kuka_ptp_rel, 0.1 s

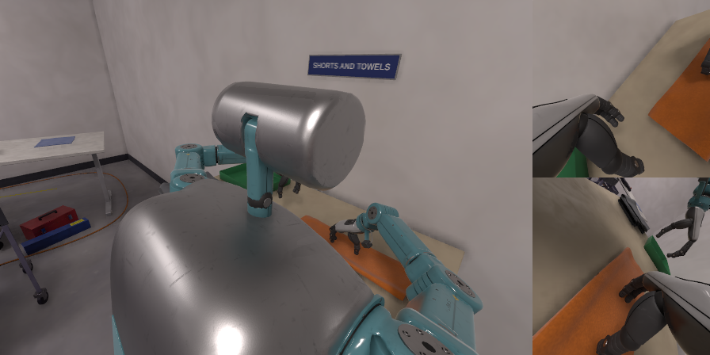R joints 76 2 -71 59 79 -58 -49, 570 90 844, 21 1 -98, -6 100 0, 78, tips 15 1 125, 22 93 125, 4 94 125. L joints 92 72 -83 101 72 -57 27, 560 376 943, -1 -1 -100, -99 12 1, 69, tips 15 -5 124, 21 -89 125, 4 -89 125. Torso joints 254. Base. Camera -110 -242 1438, 60 68 -42, 76 -65 2

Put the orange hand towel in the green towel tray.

R: PTP_REL {A1 -0.15, A2 -0.10, A3 0.01, A4 -0.32, A5 0.01, A6 0.14, A7 -0.30}
R: GRIP(78.3)
L: GRIP(69.4)
